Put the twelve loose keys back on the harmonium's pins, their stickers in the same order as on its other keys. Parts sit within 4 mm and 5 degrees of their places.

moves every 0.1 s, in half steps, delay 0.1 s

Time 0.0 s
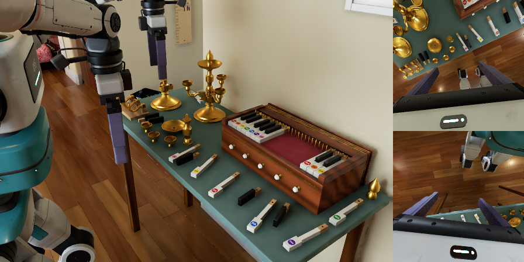C529 R453599411500600500471500596128e429513342 L467589506500600500529500404128e408538550

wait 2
R503498497500502500500
R507496494501506498500
R509492489502512496500
R511490485502516496500
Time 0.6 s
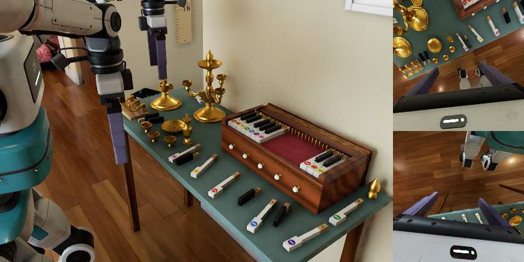C529 R454598410501600501476500597128e428513340 L467589506500600500529500404128e408538550

R516488483502518496500e480500485
R520486478504522495500e475500482
R521482472505528493500
R523480468505532493500
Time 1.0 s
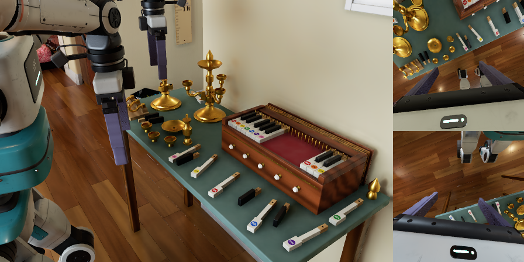C529 R458595405505600503493497600128e423514336 L467589506500600500529500404128e408538550

R523480467507534494500e468508473
R522480464507536494500e463510470
R521478461509540495500e462516468
R520478459511542494500e461522465
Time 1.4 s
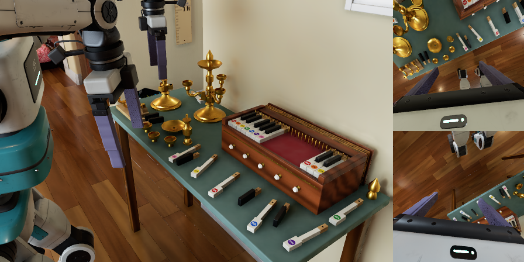C529 R463591398510599507517492598128e417516331 L467589506500600500529500404128e408539550

R521478457513544495500e462526463
R519482458516544498500e463530464
R516484459518546499500
R513486460519546502500
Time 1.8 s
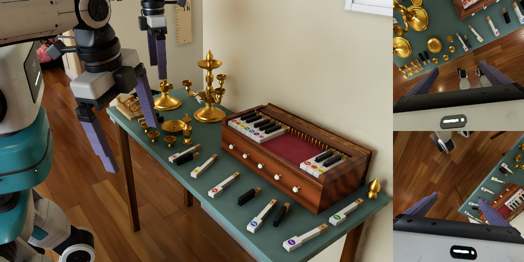C529 R467586388517597516552478582128e407524320 L467589506500600500529500404128e408539550

R511490461521546503500
R511494465520544504500e477548468
R510498472521544507500e484550471
R510502478525542509500e488556473
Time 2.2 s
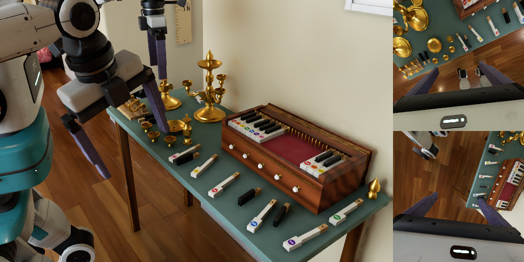C529 R469585381520595524575469559128e402533314 L467589506500600500529500404128e408539550

R507504484524540510500e493560475
R507506490523538512500e502558481
R508508497522534514500e509556484
R509508504521532516500e516554488
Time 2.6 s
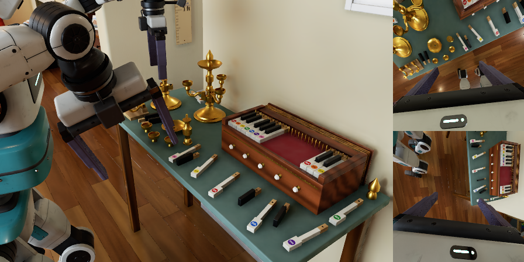C529 R471586378521590537592469524128e401549308 L467589506500600500529500404128e408539550

R510508511521530516500e523552493
R510508517519526517500e530550496
R510508522516524518500e538548499
R508506526513522519500e540540503
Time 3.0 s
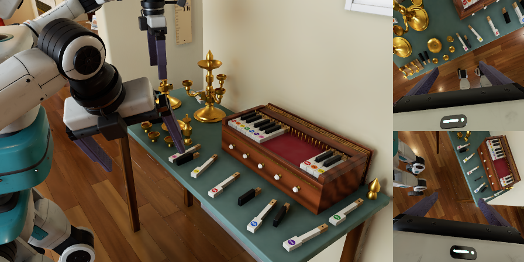C529 R474588381518587547598480500128e408560307 L467589506500600500529500404128e408538550

R509504528512520518500e541530505
R509502530508520517500e544520509
R510500531504518515500
R509498530502518516500
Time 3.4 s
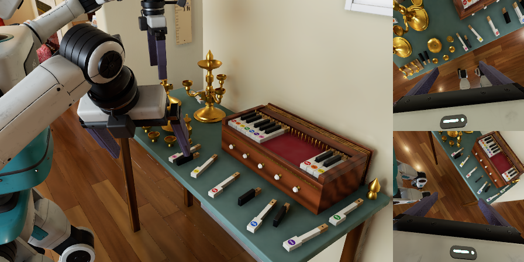C529 R475588387514586550599492485128e415564308 L467589506500600500529500404128e408539550

R508496527500518515500e545504518
R508494527497516512500e540492518 Le501498498
R508494526495516511500e536486518
R510490522493518510500e537480521
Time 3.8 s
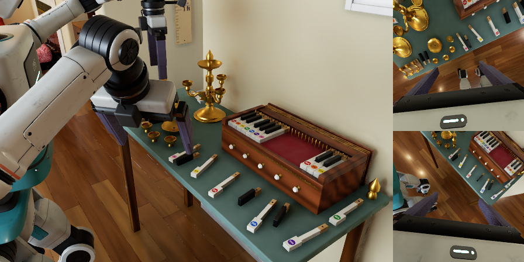C529 R477587394511588547596503471128e426564313 L467589506500600500529500404128e408538550

R510488517492518508500e531478518
R507490514490516507500e524474515
R507490510489516504500e521470516
R508490506490518502500e516474514
